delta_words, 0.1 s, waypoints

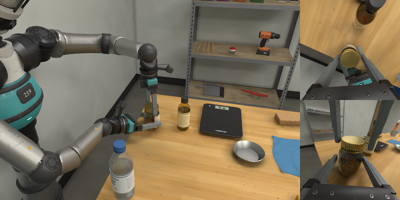R 2 621 855, 78 25 57, 59 -3 -81, 80. L 1 560 854, 6 100 -2, 30 -4 -95, 73. Camera 659, 0 53 85, 100 1 0

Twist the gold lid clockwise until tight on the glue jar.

R right 4 down 2 away 3 tipaway 0 close 52 L down 1 tipaway 1 ccw 5 tipleft 3
